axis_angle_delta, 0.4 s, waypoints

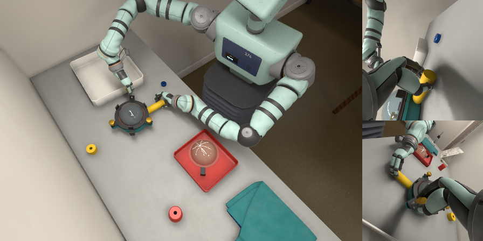R 491 -331 113, -2 1 -100, 28 96 0, 13, tips 12 22 104, 18 46 105, 3 50 105. L 413 -214 23, 37 -40 -84, 19 92 -35, 25, tips 14 -21 104, 18 -59 105, 3 -59 106. Base. Camera 816 268 979, -37 -31 -88, -66 75 1

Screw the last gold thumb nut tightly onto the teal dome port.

right position: 0.7 -0.2 -1.4; rotation: 0.01 -0.02 1.00 20.8; gripper: 0.0; thumb: 0.1 1.5 -0.4; index: -0.1 -0.8 -0.3; middle: 0.0 -0.6 -0.3
left position: -0.1 0.1 -0.1; rotation: 0.35 0.62 0.71 0.5; gripper: 1.0; thumb: 1.0 -5.0 -3.7; index: -0.2 3.9 -2.3; middle: 0.1 2.3 -1.0
base: 0.0 0.0 0.0
